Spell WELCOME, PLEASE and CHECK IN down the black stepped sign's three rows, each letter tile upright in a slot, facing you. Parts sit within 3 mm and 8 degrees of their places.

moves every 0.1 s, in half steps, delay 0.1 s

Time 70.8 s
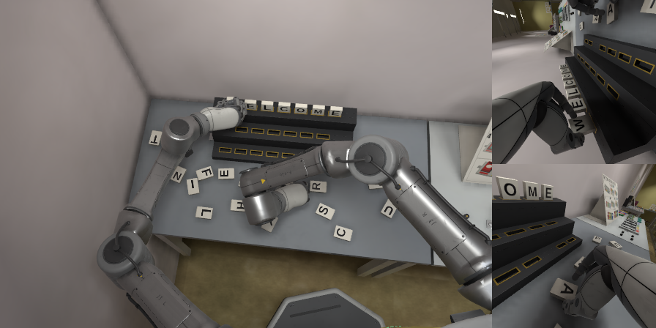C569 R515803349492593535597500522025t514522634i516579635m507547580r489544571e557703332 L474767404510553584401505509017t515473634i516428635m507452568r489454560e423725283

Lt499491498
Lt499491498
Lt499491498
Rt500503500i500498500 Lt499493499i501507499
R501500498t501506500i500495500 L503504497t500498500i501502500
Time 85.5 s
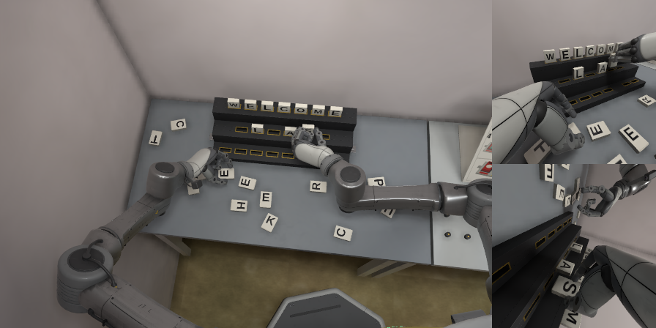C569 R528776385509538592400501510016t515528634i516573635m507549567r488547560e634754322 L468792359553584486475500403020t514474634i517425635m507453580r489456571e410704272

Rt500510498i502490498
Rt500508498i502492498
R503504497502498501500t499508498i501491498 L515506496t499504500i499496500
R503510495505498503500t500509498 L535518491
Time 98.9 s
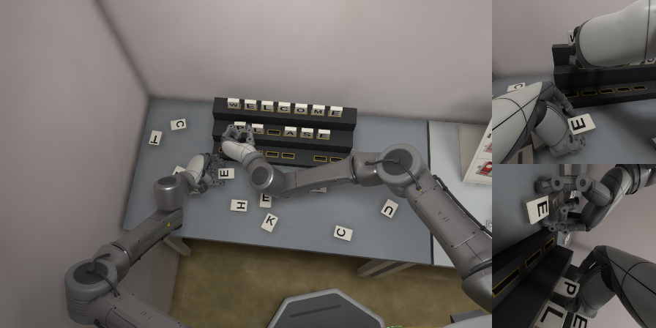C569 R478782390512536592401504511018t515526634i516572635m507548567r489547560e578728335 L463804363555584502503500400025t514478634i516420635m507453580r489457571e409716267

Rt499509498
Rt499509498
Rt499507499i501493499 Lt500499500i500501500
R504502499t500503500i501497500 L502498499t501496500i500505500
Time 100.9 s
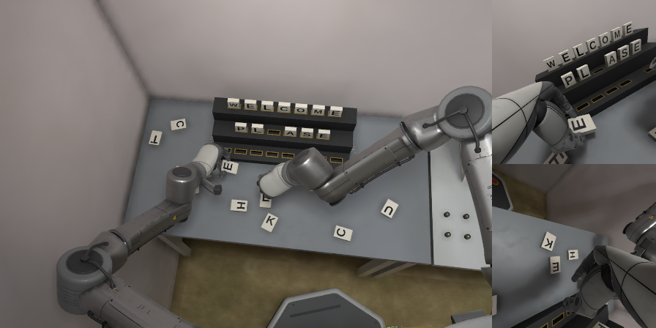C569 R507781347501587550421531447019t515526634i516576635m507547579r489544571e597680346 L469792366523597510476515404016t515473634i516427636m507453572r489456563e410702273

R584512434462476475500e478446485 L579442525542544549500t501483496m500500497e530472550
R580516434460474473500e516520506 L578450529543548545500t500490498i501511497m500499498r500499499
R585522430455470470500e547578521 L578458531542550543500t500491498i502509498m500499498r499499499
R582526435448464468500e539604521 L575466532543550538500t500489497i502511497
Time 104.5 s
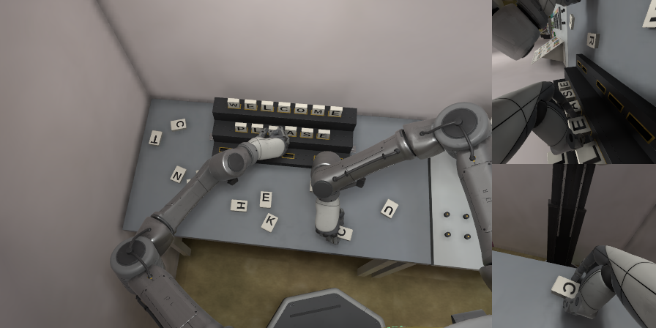C569 R551805317535593490470501405020t514525634i516574635m507547580r489543571e602701347 L504783387508555583400499509020t514475634i517426635m507452567r489453560e426734282

R503500495t500506499i500495499 L496488468499476473500i500499500m500501503r500501503
R503498495t501514497i502488497m500500497r500500497 L484486463497462457500m500502507r500501505
R501496498501500502500t502520495i503480494 L470484456496452447500m500502508r500501506
R501482502510508508500t501514497i502485496m500500496r500500497e511468503 L450486453493446442500i500499500m500501508r500501506
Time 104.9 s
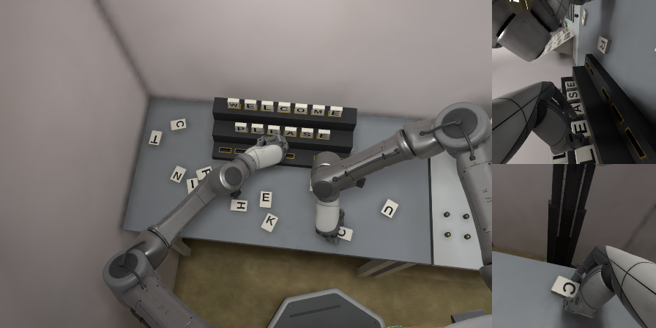C569 R551805316535593489470500405017t515527634i516573635m507547579r489543571e602701347 L502781380505556583402517494019t515474634i517425635m507453570r489454562e422738273

R497466505525518516500t500507498i500492498m500500497r500500497e530434504 L435488451493444442500m500499506r500501505
R482452519540530527500t500509498i501491498m500500497r500500497e538404502 L423492452493444442500r500502505
R468448535550536532500t501512497i502489497m500500497r500500497e521382494 L415496452491442442500m500499502e522574387
R458450544548536533500t501514496i502487496m500500497r500501497 L403500455489442443500m500500501e517554400
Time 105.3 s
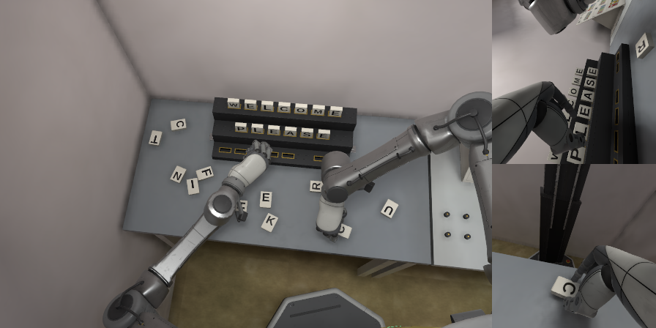C569 R549799319524597502458512410017t515527634i516572635m507547575r489544566e607689347 L489779371498561579425552458019t515474634i517424635m507453579r489456569e421753250

R455460543538528527500t501517496i502485496m500500497r500501497e499426490 L398504459488444445500m500500501
R451468542531524525500t501519495i502482494m500500497r500501497e539500500 L390508461486442446500
R449474549533524524500t501519495m500500497 L386508462484440446500
R441476565539530529500t501518495m500501497r500501498 L387510464482440447500
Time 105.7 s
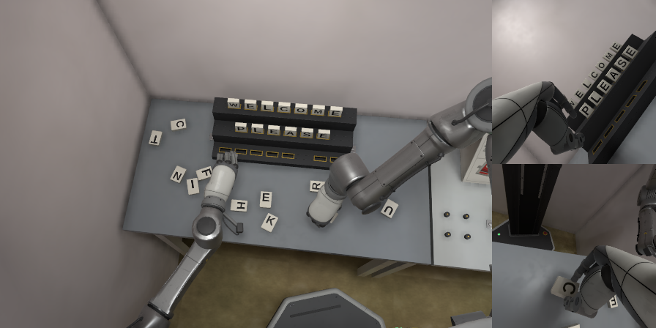C569 R538791329509596526437526427016t515527634i517572635m507547571r489545563e609674346 L467780361494570571473567431019t515474634i517424635m507453580r489457571e422760232

R428478581546534533500t501518495 L386514466482440447500
R417482592551538536500t501519495r500501499 L386516468480440449500e494494477
R411486596555538535500t501519495r500501499 L389518471477440450500e488488495
R414496597557540537500t501519495 L397520479475438451500e489488513
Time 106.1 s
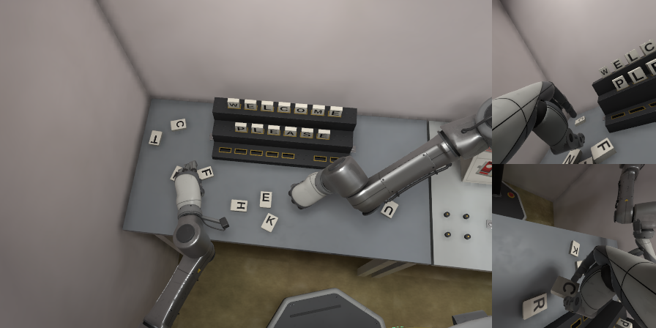C569 R523786346500585552417529452017t515527634i517572635m507548568r489546561e620696347 L444783354497581558528557423019t515474634i517424635m507453580r489457571e422759222

R420504596560542540500t501519495 L411522484473438451500e493492529
R434516586560542540500t501519495 L431520491472442456500
R450524569557540537500t501519495 L451518496471446460500
R471526547549532530500t501519495e453616446 L471514501475454467500
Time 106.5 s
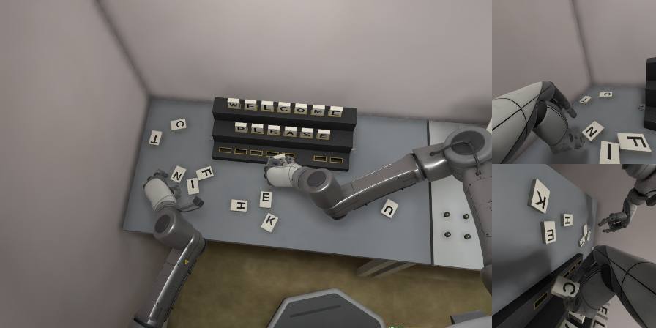C569 R506786367502559581402518489017t515527634i517572635m507548568r489546560e613726341 L425789350507590543573525437019t515474634i517424635m507453580r489457571e420757225

R487524528540524525500t501519495 L487510505479464475500
R497516513525516516500t501519495 L497504505486478485500
Rt501519495
Rt501518495i502483495 L501498498
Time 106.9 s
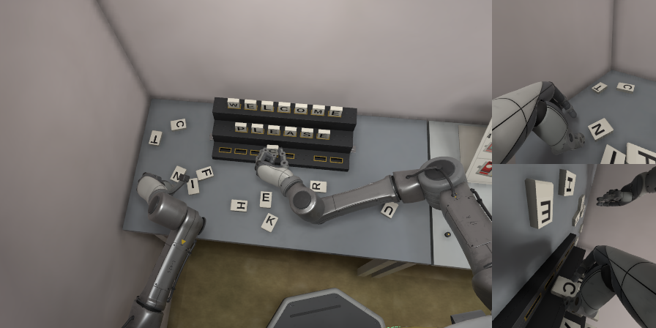C569 R502790375510538592401501510017t515527634i517572635m507548568r489546560e605744332 L422792351516593533590501456019t515474634i517424635m507453580r489457571e422759235

R501498498t500512497i501489497m500501499
R501500498502500499500t500507499i501493499
Rt500508499
R502500499t500508499 L505502505t499503500i499497500
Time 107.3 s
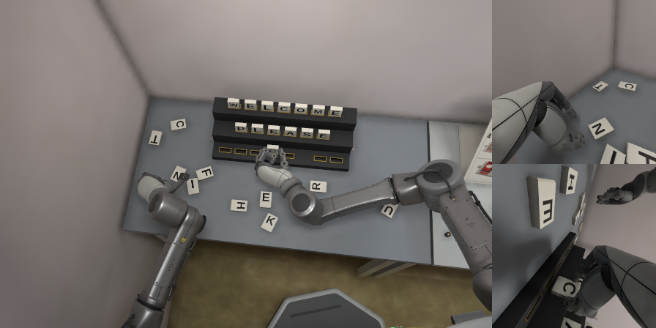C569 R502790375510536593401500511018t515527634i516572635m507549567r489546560e605745332 L422792351516593532590500456019t515474634i517424635m507453580r489457571e422759236

R499506498t500508498 L515514519500496500500t499504500i499496500
R499510498499500502500t500508498i501492498 L522526529
R502510499t500508498 L523532531500496500500
R502508499t500508499 L517532526500496500500e521514532
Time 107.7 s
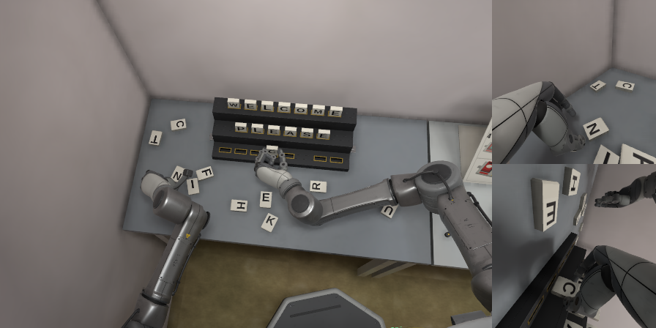C569 R502792375510536593401500511018t515527634i516573635m507549567r489546560e605746331 L424795354515593532591500458024t514477634i516421636m507453580r489457571e425761239

R501508498t500508498 L513530519500496500500e519510524
R501506498t500508498 L511526512e517510516
R503506497t500508498 L508520506502498501500e513510509
R503506497t500508498 L504516501
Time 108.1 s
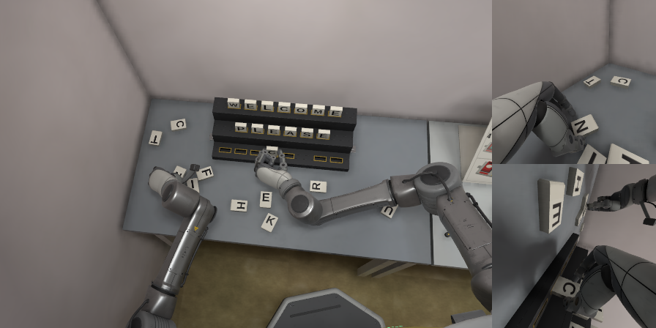C569 R501794375510536593401499511018t515527634i517572635m507549567r489546560e604747330 L426802359515593532592499460025t514478634i516420636m507453580r489457571e429763244

R504504499t500508498 L504508499
R502500499t500508498
Rt500508499
Rt500508499
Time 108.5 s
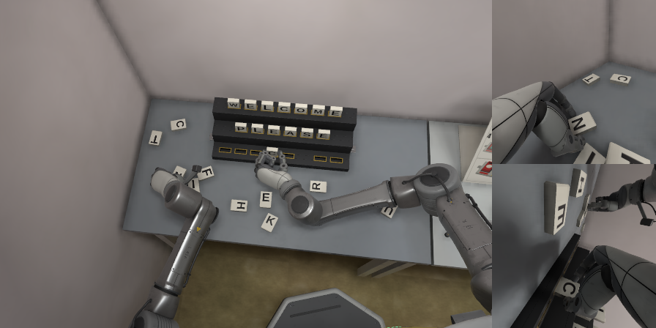C569 R502795375510536593401499511018t515527634i516572635m507549567r489546560e604748330 L427804359514593533592500461025t514478634i516420636m507453580r489457571e430765244

Rt500508499
Rt500508498
Rt500508498
R501496498t500508498
